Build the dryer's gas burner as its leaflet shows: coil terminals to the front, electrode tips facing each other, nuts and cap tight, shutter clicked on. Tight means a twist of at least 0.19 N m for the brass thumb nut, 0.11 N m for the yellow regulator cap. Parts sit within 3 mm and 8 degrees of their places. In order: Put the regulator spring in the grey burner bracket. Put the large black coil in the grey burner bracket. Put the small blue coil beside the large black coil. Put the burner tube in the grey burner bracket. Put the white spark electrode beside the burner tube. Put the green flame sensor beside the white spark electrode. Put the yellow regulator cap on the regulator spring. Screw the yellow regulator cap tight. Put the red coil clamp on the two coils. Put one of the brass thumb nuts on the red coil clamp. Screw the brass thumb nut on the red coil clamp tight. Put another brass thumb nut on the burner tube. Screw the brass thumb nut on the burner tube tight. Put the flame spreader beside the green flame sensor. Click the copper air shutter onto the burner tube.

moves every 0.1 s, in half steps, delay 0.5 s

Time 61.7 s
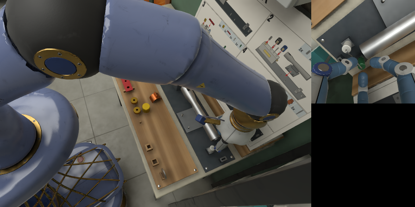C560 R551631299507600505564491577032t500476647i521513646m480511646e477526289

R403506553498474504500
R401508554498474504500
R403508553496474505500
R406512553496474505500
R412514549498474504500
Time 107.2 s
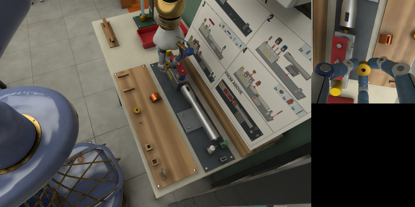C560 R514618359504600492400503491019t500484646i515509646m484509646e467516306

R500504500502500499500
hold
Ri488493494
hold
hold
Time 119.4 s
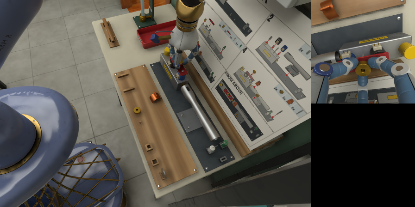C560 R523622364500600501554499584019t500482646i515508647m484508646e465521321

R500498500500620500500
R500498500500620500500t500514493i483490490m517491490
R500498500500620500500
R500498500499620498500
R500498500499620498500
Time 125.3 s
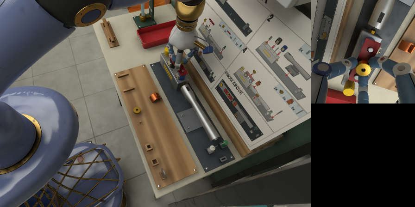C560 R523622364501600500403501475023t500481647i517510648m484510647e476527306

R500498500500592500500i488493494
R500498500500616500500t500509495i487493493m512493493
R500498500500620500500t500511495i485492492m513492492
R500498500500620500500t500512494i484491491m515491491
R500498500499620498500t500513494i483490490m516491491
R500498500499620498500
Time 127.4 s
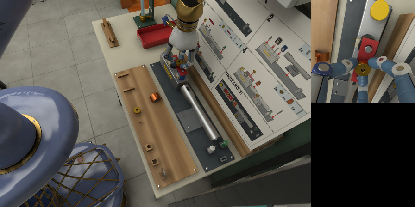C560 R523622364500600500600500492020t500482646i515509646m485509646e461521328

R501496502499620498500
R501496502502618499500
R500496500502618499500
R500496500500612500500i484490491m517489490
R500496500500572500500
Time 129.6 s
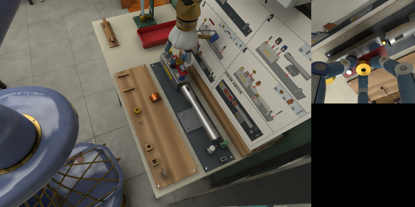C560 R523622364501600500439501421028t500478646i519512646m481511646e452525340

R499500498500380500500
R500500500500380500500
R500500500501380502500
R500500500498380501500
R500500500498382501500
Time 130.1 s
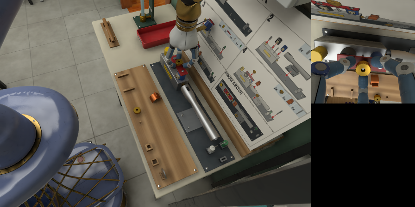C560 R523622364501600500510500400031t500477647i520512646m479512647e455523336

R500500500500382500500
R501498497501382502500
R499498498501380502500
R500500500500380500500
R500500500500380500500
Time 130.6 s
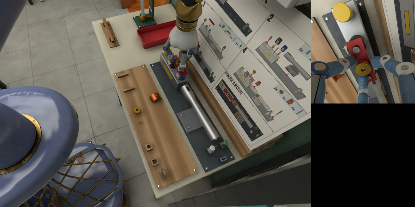C560 R523622364501600500596499473031t500476646i520512646m479512647e461521328

R500500500500382500500
R500500500500382500500i501499501
R500500500498380501500
R500500500498380501500
R500500500500380500500
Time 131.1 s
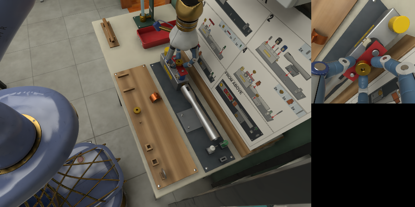C560 R523622364501600500570499572031t500476646i520512646m479512647e465521321

R500500500500380500500
R499500498500382500500
R500500500501382502500
R500500500501380502500
R500500500500380500500
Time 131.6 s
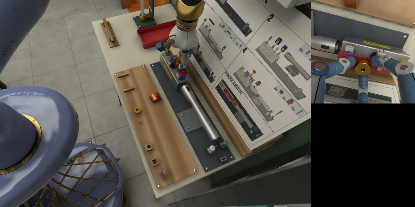C560 R523622364500600500469500595032t500476646i521512647m479512647e470523315

R498500501500388500500t500502500i497499500m503499500
R498500501500428500500t500504500i495497500m504498500
Rt500505500i495497500m504498500
R499500498500496500500t500505500i495497500m504498500
Rt500505500i499500499m504498500
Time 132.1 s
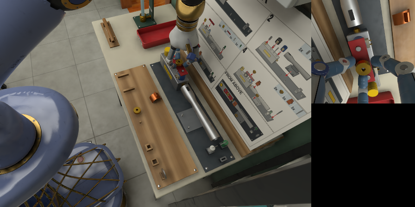C560 R523622364500600500402500518031t500476646i521511647m480511647e474526308

R500500500t500503499i494497497m505497498
Rt500508496i487493493m511494494
Rt500509495i485491493m513493493
R500500500500508500500i486492493m512493493
R500500500500548500500
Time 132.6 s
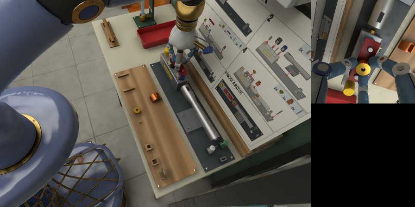C560 R523622364500600500403500475023t500480647i517510648m483510647e475527306

R500498500500592500500
R500498500500616500500t500509496i486493493
R500498500499620498500t500511495i484493492m513491493e486488519
R500498500500620500500t500512494i482492490m515490491
R500498500500620500500t500513494i481492490
R500498500500620500500
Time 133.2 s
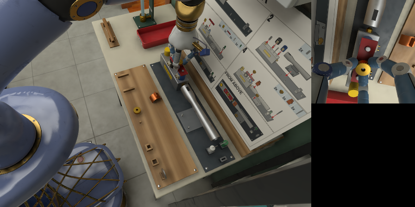C560 R523622364500600500400500498020t500481646i517508647m485509646e475526307

R500498500500620500500m515489491
R499498498500620500500
R500498500500618500500
R500498500500618500500
R500498500500620500500
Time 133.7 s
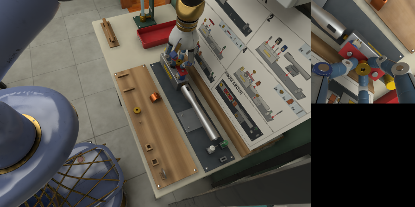C560 R523622364500600500460500592020t500482646i516508646m485509646e470523314

R500498500500620500500
R500498500500620500500
R500498500500620500500
R498498501500620500500
R498496501499620498500
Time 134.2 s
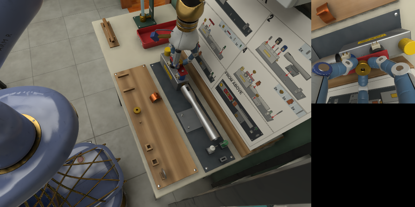C560 R523622364500600501562499578020t500482646i516508646m485508646e466521320

R498496501500620500500
R500498500500618500500
R500498500500618500500
R500496500500620500500
R500496500500620500500i483491491m517489490
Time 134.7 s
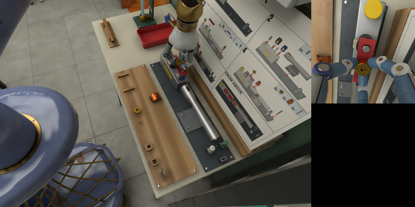C560 R523622364501600500598500482020t500482646i515508646m485509646e461521327

R500496500499620498500
R501496502499620498500
R501498502500620500500
R501496502500612500500
R501496502500572500500
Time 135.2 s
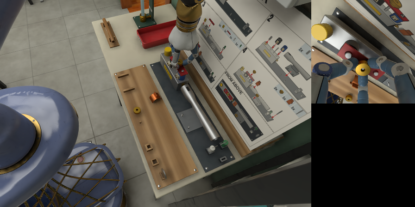C560 R523622364500600501530500405020t500482646i515509646m485509646e457523334

hold
hold
Ri481492490m516487489
Rt500509496i486494493m512490493
Rt500503499i495498498m504496498
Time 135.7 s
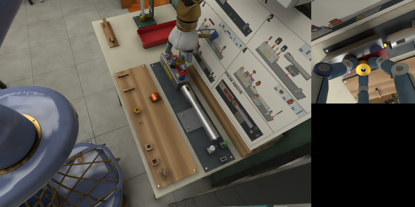C560 R523622364500600500440500420020t500483646i516509647m485510646e453525340

Rt500499500i501500500m500501500
Rt500499500i501500500m499501500
Rt500498500i501500500m499501500
R499500498500500500500t500497499i502500499m498500499
R499500498t500497500i503501499m497501499
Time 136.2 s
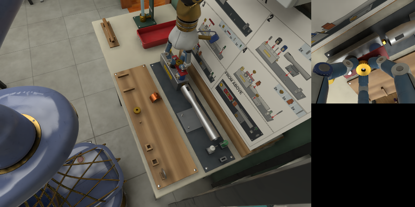C560 R523622364500600500438500421021t500482646i516509647m485510647e453525341

hold
Rm498501500
Rt500498500i501501500
R500500500500492500500
R500500500500452500500t500498500
R500500500500408500500t500499501
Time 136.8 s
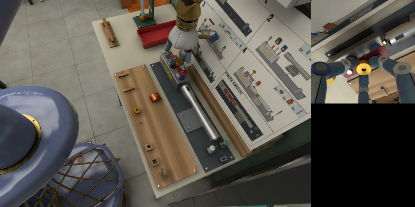C560 R523622364500600500438500421028t500479646i520511647m481512646e453525340

R499500498500386500500m499500500
R500498500500380500500
R500498500500380500500
R500500500500380500500
R500500500500380500500t500499500
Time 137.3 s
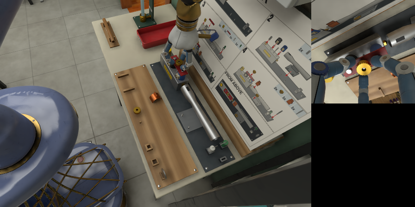C560 R523622364500600500458500409031t500476646i521512647m480512646e454524338

R500500500500380500500
R499500498500380500500
R499500498501382502500
R500500500501382502500
R502498499500380500500
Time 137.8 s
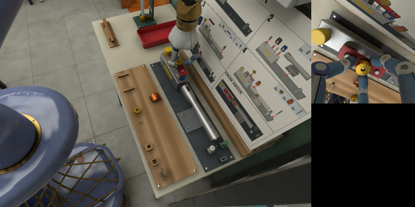C560 R523622364501600500560500420031t500477646i521512647m479512646e458522332

R500498500500380500500
R500500500500380500500
R500500500500380500500
R500500500498382501500
R498500501498382501500
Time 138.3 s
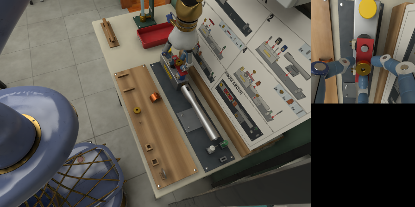C560 R523622364500600501600499504032t500476647i521512647m479512646e462521326

R500500500500380500500
R499500498500380500500
R499500498500380500500
R500500500500382500500
R500500500501382502500
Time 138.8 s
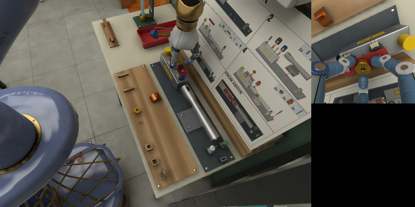C560 R523622364501600500543499590032t500476647i521512646m479512646e466521319

R500500500500380500500
R500500500500380500500
R500500500500380500500
R500500500500388500500t500503500i498499500m502499500
R500500500500428500500t500505500i496498500m503498501
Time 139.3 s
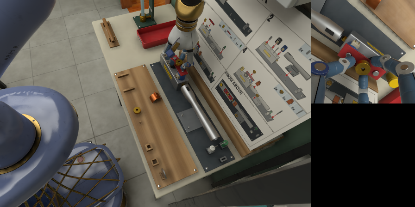C560 R523622364501600500432500574032t500476647i521512646m479512646e472524312

hold
Rt500505500i496498500m504498500
Rt500505500i496498500m505497500
Rt500500499i499500500m505497500
Rt500504498i495497498m505497498
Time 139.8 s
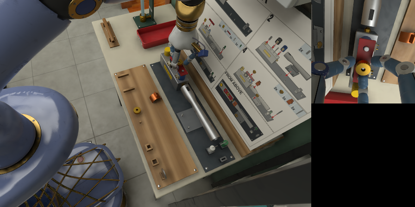C560 R523622364501600500401501487031t500477647i521512647m480512646e475526307

Rt500513494i484491491m515491491
Rt500518492i479488488m520489487
Rm519489488
R500500500500508500500t500516492
R500500500500548500500
R500498500500592500500
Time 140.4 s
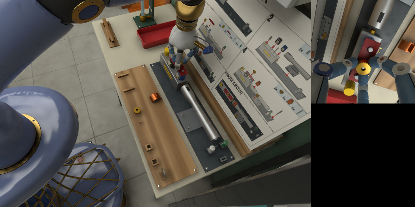C560 R523622364501600500403501476020t500482646i516509646m485508647e475527306

R500498500500616500500i479488487m519488487
R499498498500620500500t500519490i477487485m522487485
R499498498500620500500t500521489i474486483m524485483
R500498500500622500500t500522488i473485482m525485482
R498498501500622500500
R498498501500620500500i474485482e486494522
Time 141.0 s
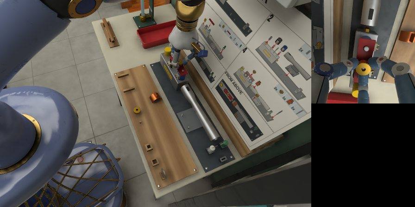C560 R523622364500600500402500519019t500483646i516509646m485509646e473525310

R498498501500620500500
R500498500500620500500
R500498500500620500500
R498498501500616500500
R498498501500596500500
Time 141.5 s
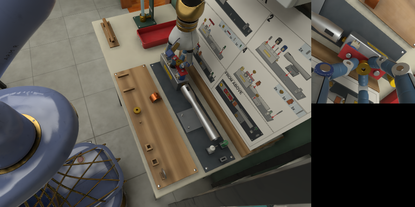C560 R523622364500600500462500592019t500483646i515509646m485509646e469523315

R500498500500574500500
R501498502500560500500
R501498502500554500500
R499498503500534500500
hold
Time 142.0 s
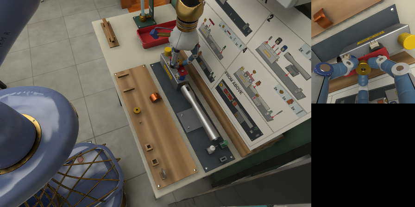C560 R523622364500600500570499572018t500483646i515508646m485509646e465521322

hold
R500498500500536500500
R500498500500574500500
R501498502499592498500
R501498502499594498500m525484481
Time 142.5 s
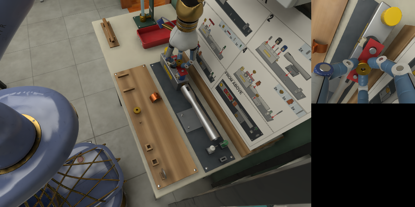C560 R523622364500600500594500534018t500483646i515508646m485508646e463521324

R501498502502594499500
R501498502502594499500
R501496502500594500500
R501496502500592500500i473488482m523482482
R501498502499580498500
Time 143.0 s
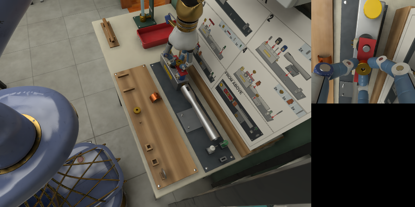C560 R523622364500600500599500484019t500483646i516508646m486509646e461521328

R501496502499568498500
R503496501499560498500i471490482m521479482
R503496501500554500500i470492482m521476481
R500496500500536500500i471495484m520474481
Ri471497484m519472481
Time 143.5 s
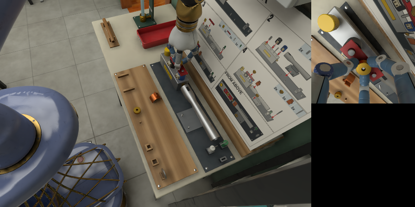C560 R523622364500600501555500416019t500483646i517506646m487511646e457522333

Rt501521488i471499484m518470481
hold
Rt501521488i469500483m519471480
hold
R499496498t501521488i469501483m522475480
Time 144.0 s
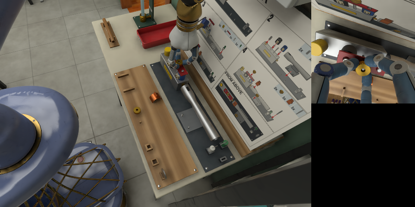C560 R523622364500600500515500401019t500484646i516502645m488515646e456523336

R498494497
Rt501520488i469500483m525478480
R498494497
hold
Rt501520489i469501483
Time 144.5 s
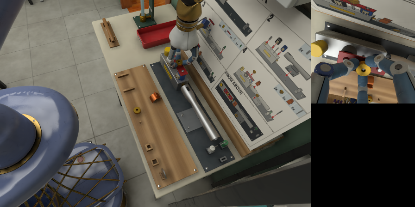C560 R523622364500600500515500401018t500484646i516504645m483507646e456523336

R499498498500500500500
hold
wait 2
R500498500500500500500m526479480
Ri481486487m526481480
Rt500522488i501483498m526481479
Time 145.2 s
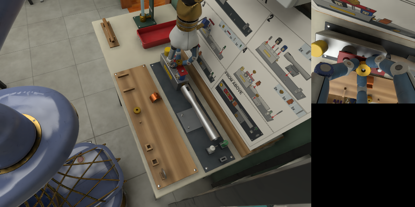C560 R523622364500600500516500401018t500484646i515506646m482507646e456523336

Rt500520489i503482499m525498486
Rm519503492
Rt500517490i502488499m518504491
Rt500518489i501487498m519503490
Ri498491498m517500490
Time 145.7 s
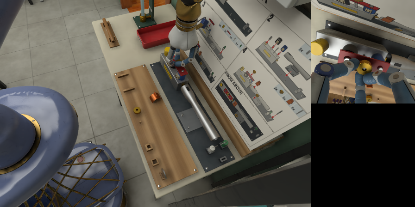C560 R522622365500600500516500401010t500488644i489509632m490492639e456523336

Rt500511494i505495503m509504495
R506502491t500496499i518503509m494512503
Rt500486501i529509512m483519506
Rt500483502i533512513m480521507
Rt500487502i535513513m482522508
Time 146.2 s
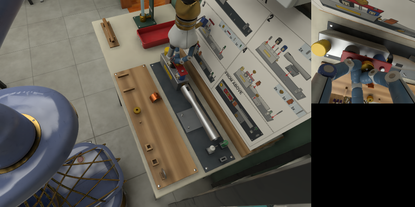C560 R523622365500600500516500401008t500489645i489507634m492491639e456523336

Rt500496501i535513512m494515504
Ri536512512m502505501
R505506497t500501500i539513512m504501500
R504486495500502500500i542514511m503498499
R494472487i542512510m502498500
R468478466500500500500i508502502
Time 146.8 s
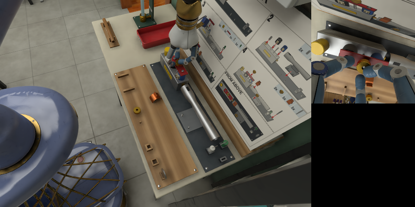C560 R523621364500600500516500401029t500472647i504509637m473512646e456523335

R442498442500498500500i484494498m501499500
R431518433500496500500i477493497
R432530430500496500500t500501500i483494497m501499500
R430536431
R430538431498498501500
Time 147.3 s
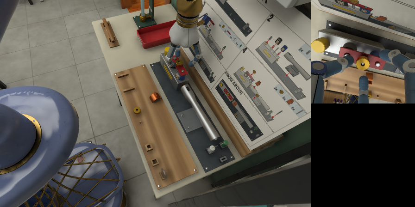C560 R522617362500600500515500401054t500473647i546521650m476515647e452518333

R433538432498496501500
R434540433
R436542437498496501500
R443542444
R459538460
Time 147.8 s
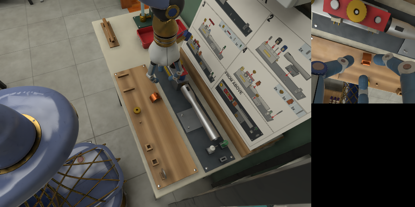C560 R504624345501600501517501402037t500474647i524513647m477513647e444507325

R475530473501498502500
R488518489
hold
hold
hold
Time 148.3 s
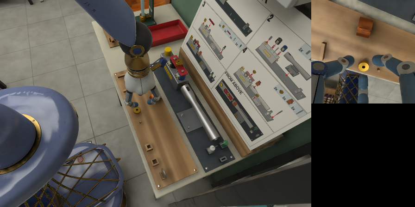C560 R488634329501600500520500402036t500474647i523513647m478513647e444504319

hold
hold
R500502500
hold
R501502502
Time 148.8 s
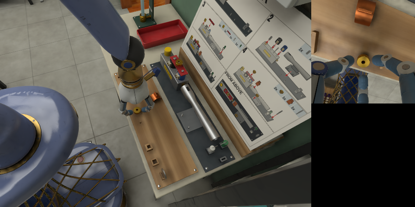C560 R486638326501600501521501402036t500474647i523513647m478513647e445505319

hold
R500500500
hold
R500506500
R500516500
R502524499
R502524499t500501500i499500500m501499500
R500516500t500505500i495498500m505497500
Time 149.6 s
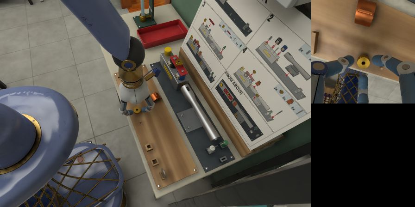C560 R486638327501600501521501402036t500474647i523513647m478513647e446505319

hold
Rt500505500i495497500m505497500
Rt500505500i495497500m505497500
R500500500t500505500i495497500m505497500
Rt500505500i495497500m503498500
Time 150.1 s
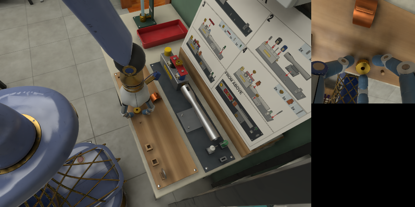C560 R487643327500600501521500402034t500476647i522513647m479512647e450508320

Rt500504498i495497497m505497497
Rt500509495i489493493m512493493
Rt500512493i484491490m517490490
Rt500510495i487493493m513492493
R504490499497488499500
R511476498497468499500
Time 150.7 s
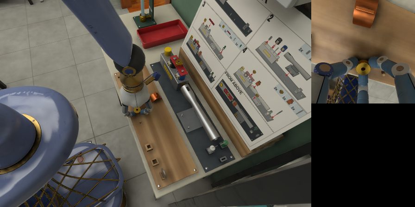C560 R486643327501600501521501402022t500482648i516510648m484510648e450508320

R523468499497444499500i488493494
R539472498494424499500i487493493m514492492
R555480497493414500500t500511495i485492492m515491491
R563486497494410502500t500513494i484491491m517490490
R566490495494410502500i483490490
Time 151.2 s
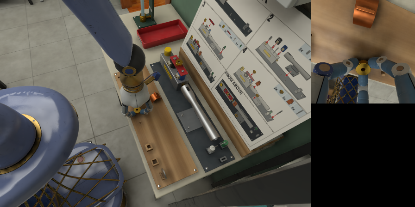C560 R487642326501600500527499404020t500482646i516509646m485509647e448507320

R569492495494410502500
R570494497494412502500
R572494496492412503500
R569496495492410503500
R567498496493410504500
